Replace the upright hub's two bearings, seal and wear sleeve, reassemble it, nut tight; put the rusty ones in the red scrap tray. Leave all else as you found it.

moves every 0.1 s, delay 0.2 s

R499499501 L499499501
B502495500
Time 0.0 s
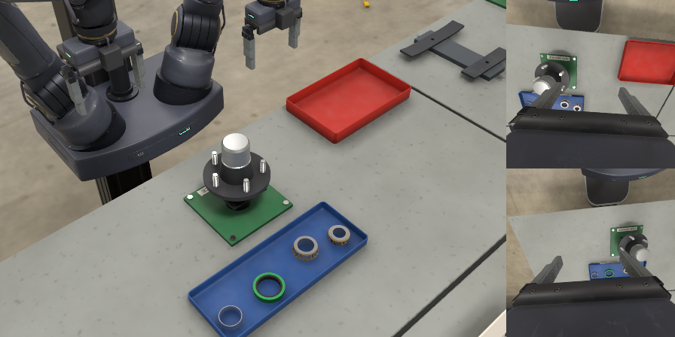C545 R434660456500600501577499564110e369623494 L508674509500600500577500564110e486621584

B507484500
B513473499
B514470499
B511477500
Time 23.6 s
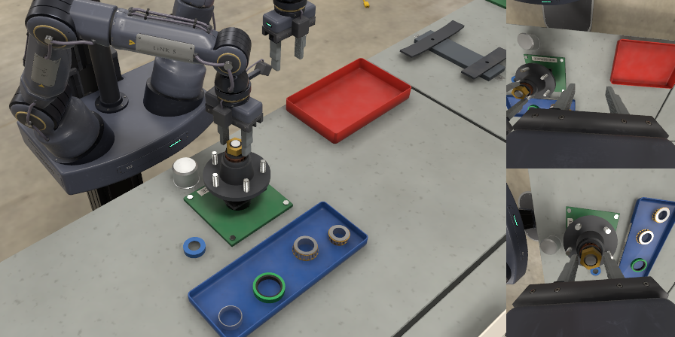C545 R488704470500600500572500430048e411631478 L516684517500600500577500564058e479622586

hold
R498499500500500500464
hold
hold
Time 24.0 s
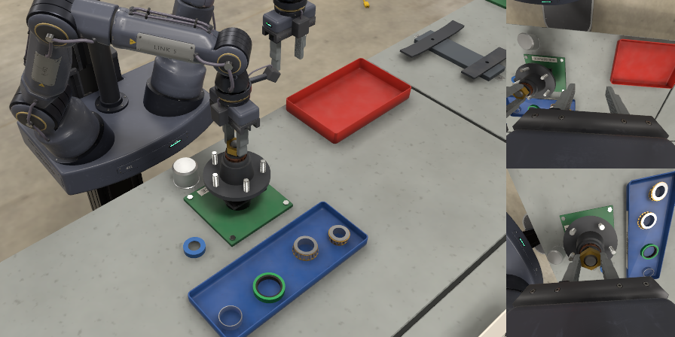C545 R488704470500600500557500418036e411631479 L516684517500600500577500564058e479622586

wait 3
R498499500500475500500
R498499500500451500500
R498499500500444500500
R498499500500443500500
R498499500500442500500
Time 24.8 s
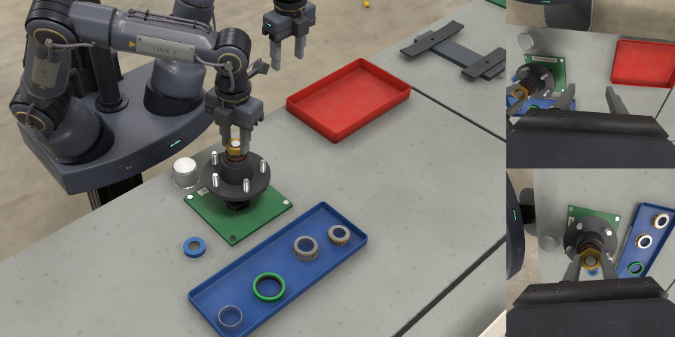C545 R488704470500600500588500453036e411631477 L516684517500600500577500564058e479622586

R498499500499443500500
R498499500499443500500e500508485
R499499500499444500500
R499499500499443500500
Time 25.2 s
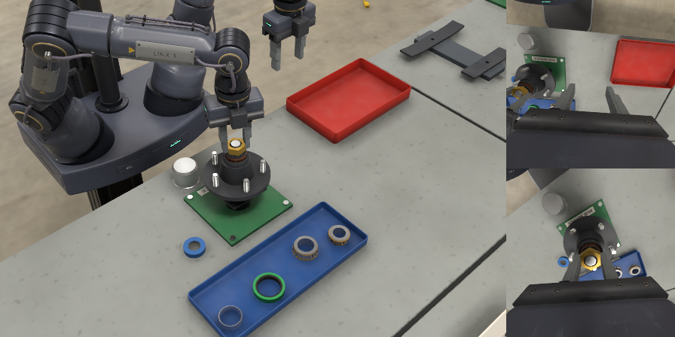C545 R488704470500600500592500538036e410633472 L516684517500600500577500564058e479622586

R499499500499443500500
R499499500499443500500
R499499500499444500500
R499499500499443500500e501510487
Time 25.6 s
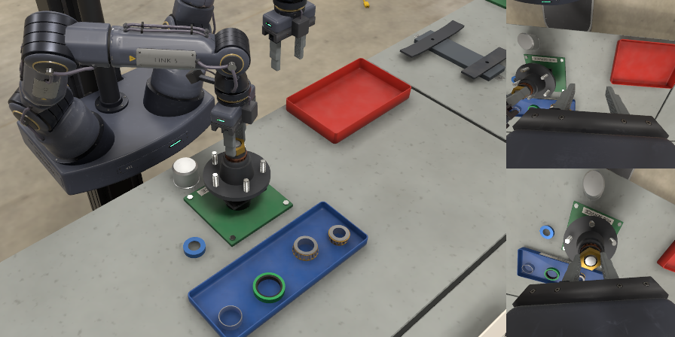C545 R488704470500600501531499595036e410637466 L516684517500600500577500564058e479622586

R499499500498443500500
R499499500499443499500
R499499500499443499500
R499499501499442499500e501511489
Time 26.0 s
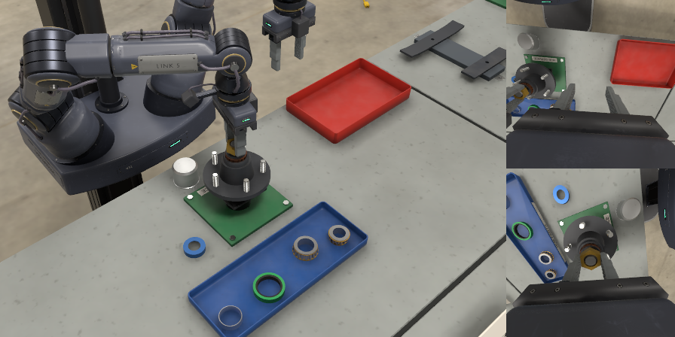C545 R488704470499600501447499585036e410641461 L516684517500600500577500564058e479622586

R499499501499442499500
R499499501499442499500
R499499501499442499500
R499499501499443499500e502512489
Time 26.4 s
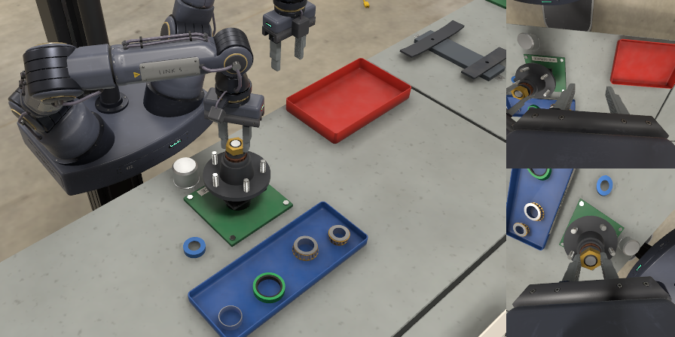C545 R488704470499600501401499514036e411645456 L516684517500600500577500564058e479622586

R499499501499442499500
R499499501499442499500
R499499501500447499512
R499499501500467499500
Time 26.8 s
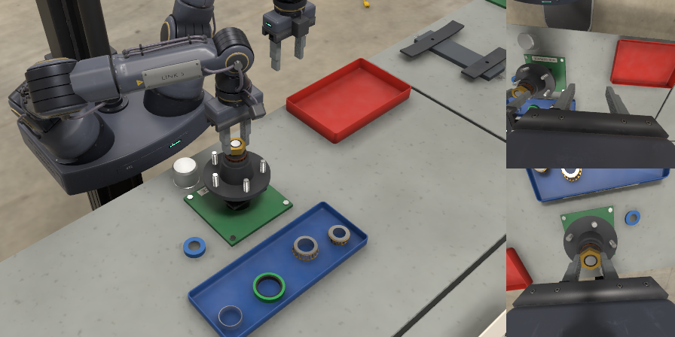C545 R488704470499600500426499433036e412650452 L516684517500600500577500564058e479622586

R499499500500488499500
hold
R499499500500504499500e500502498
R499499501500525500500e499498501
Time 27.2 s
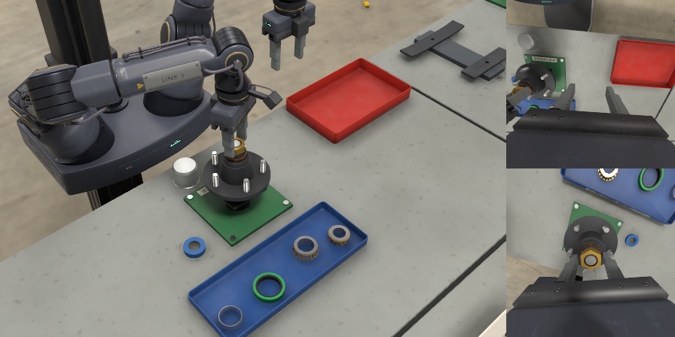C545 R488704470500600500459500409048e412653450 L516684517500600500577500564058e479622586

R498500501500546500500
R499499500500556500500
R499499500500556499500
R499499501500558499500e497490508
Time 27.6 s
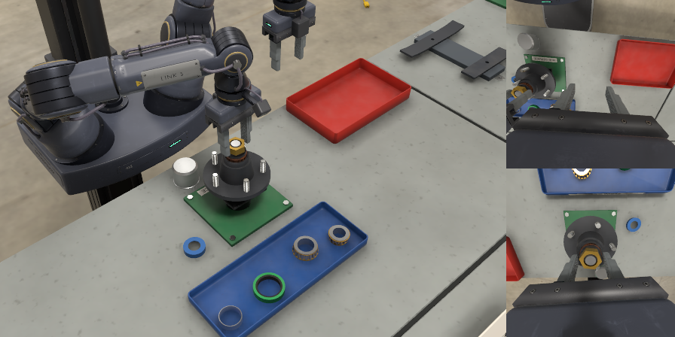C545 R488704470500600500422500438048e412651451 L516684517500600500577500564058e479622586

R498500501501557500500
R499500500501558500500
R499499500500557499500
R499499501500556500500
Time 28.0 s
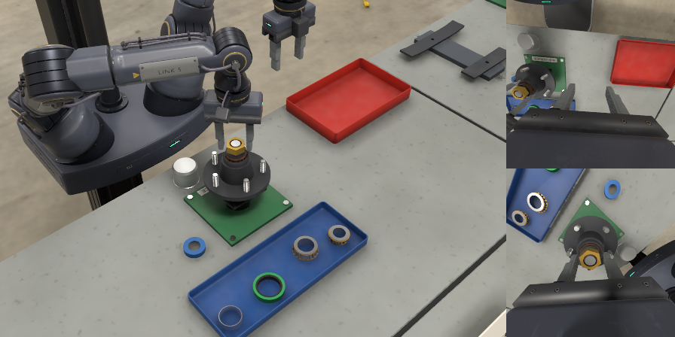C545 R488704470500600500402500521048e411646455 L516684517500600500577500564058e479622586

R499499501501556500500e500493509
R499499500500557499500
R498499500500556500500
R498499501501556500500
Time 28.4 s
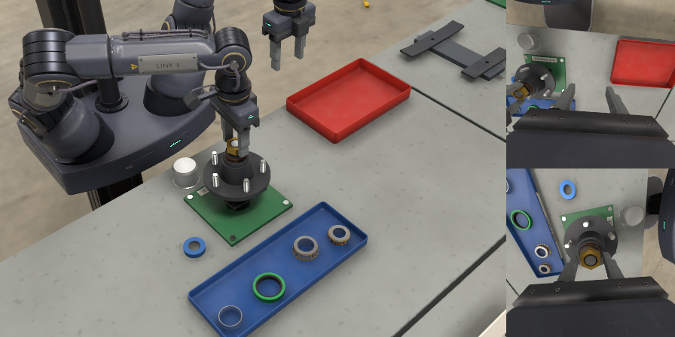C545 R488704470500600500453500588048e410641460 L516684517500600500577500564058e479622586

R499499500500557499500
R499500500500557500500e501494509
R499500501500558500500
R499500500500556499500
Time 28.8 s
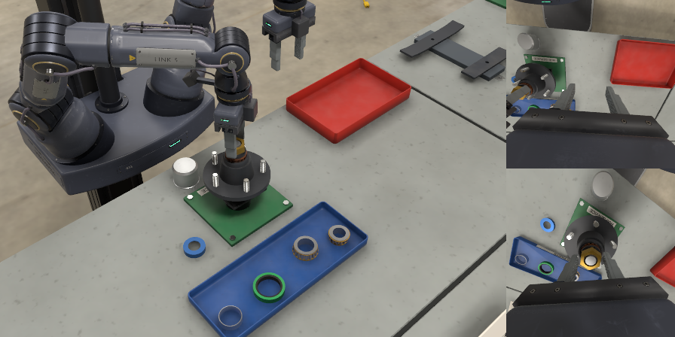C545 R488704470500600500537500593048e410637466 L516684517500600500577500564058e479622586

R499499501500557499500
R498499501501557500500
R499499500501556499500
R499499500500557499500e501496509
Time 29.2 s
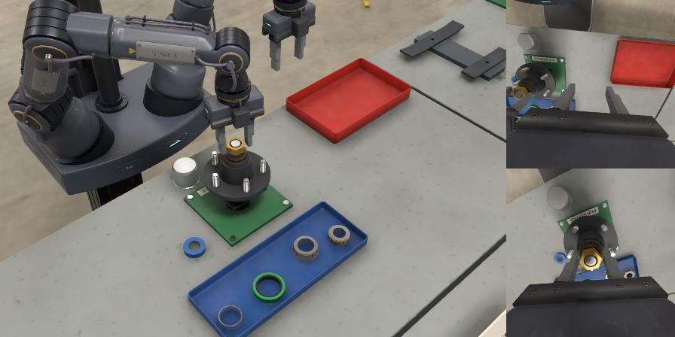C545 R488704471500600500595500531048e410634471 L516684517500600500577500564058e479622586

R498499500500557500500
R498499500500556500500
R499499501500554499460
R499500501500533499460
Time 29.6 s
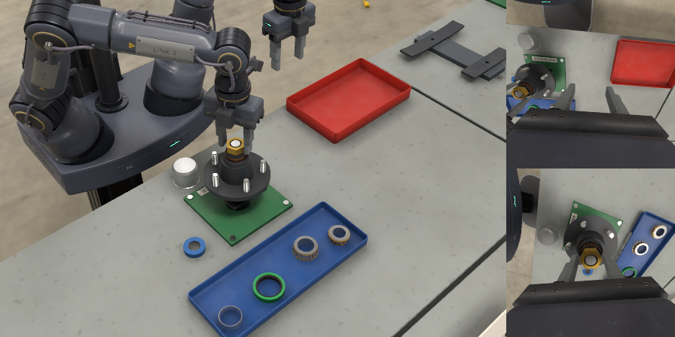C545 R488704470500600500585500448048e410632476 L516684517500600500577500564058e479622586

R499500500500511500460
hold
hold
R498499500500500500490
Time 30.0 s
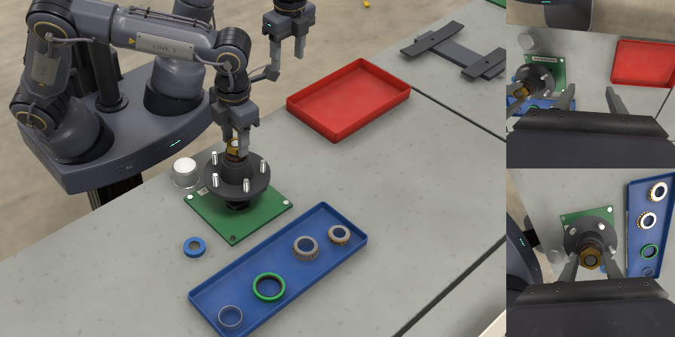C545 R488704470500600500557500418040e411630479 L516684517500600500577500564058e479622586

R498499500500500500490
R498499500500500500490
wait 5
R498499501500476500500
R498499501500451500500
R498499501500443500500
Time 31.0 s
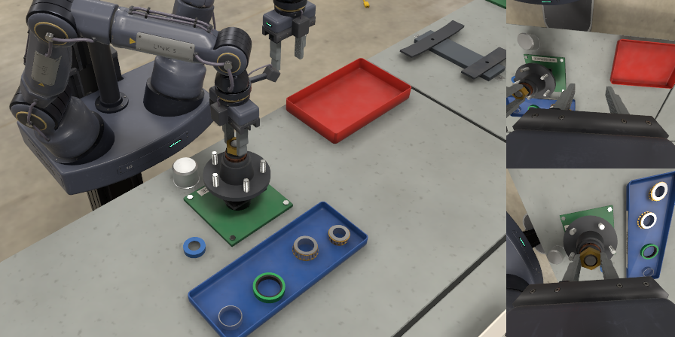C545 R488704470500600500557500418036e411630479 L516684517500600500577500564058e479622586

R498499501500443500500e499507485
R498499501500442500500
R498499500499441500500
R498499500499443500500
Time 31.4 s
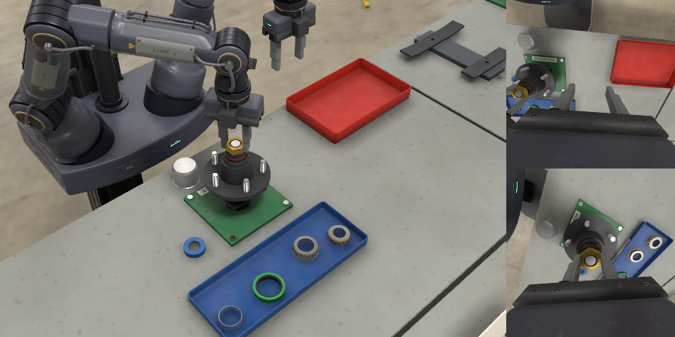C545 R488704470500600500598500483036e410632474 L516684517500600500577500564058e479622586

R498499500499442500500
R498499501499443500500e501509486
R498499500499443500500
R498499500499442501500
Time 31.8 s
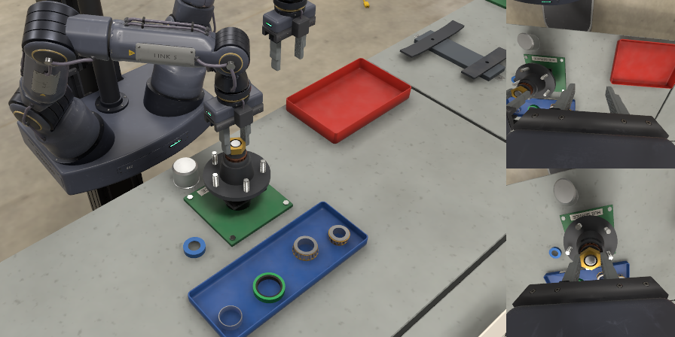C545 R488704470500600500575500566036e410635469 L516684517500600500577500564058e479622586

R498499500499443501500
R498499500499443500500
R498499500499443500500
R499499500499443500500e503511488
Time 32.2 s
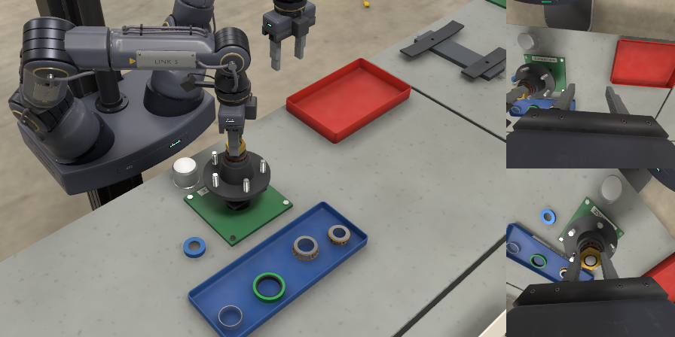C545 R488704470500600501498499600036e409639463 L516684517500600500577500564058e479622586

R499499500498444500500
R499499500498442500500
R499499500498442500500e502511489
R499499500498442499500
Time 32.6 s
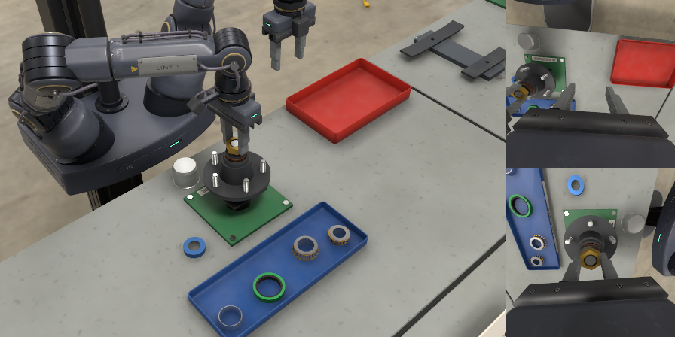C545 R488704470500600501423499564036e410643458 L516684517500600500577500564058e479622586

R499499500499443499500
R499499500499443499500
R499499500499442499500e503512490
R499499500499443499500
